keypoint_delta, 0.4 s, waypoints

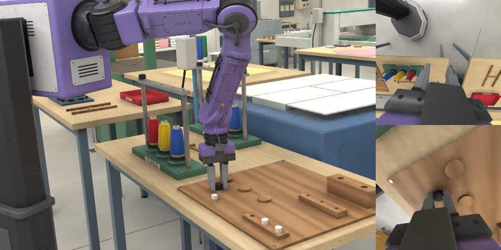R 56 519 1321, 0 100 0, 97 0 23, 25. L -472 173 1760, 0 100 0, -35 0 94, 41. Base. Camera 534, -1 25 97, 100 6 0

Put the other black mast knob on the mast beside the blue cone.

R493392513528500498471500503 L652496493520500505482500498 B500500500
